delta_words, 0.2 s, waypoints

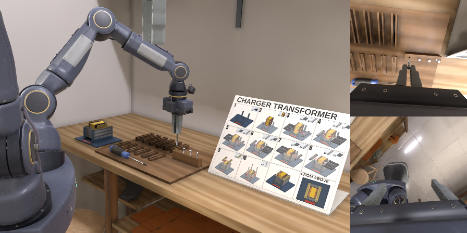R -39 12 614, 0 100 0, 20 0 -98, 110. L 18 367 1238, 0 100 0, 74 0 -67, 8. Base. Camera 493, 1 25 97, 100 -3 0

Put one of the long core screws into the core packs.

R right 0 tipaway 0 L left 29 up 25 away 16 tipaway 0 close 8 B500500500
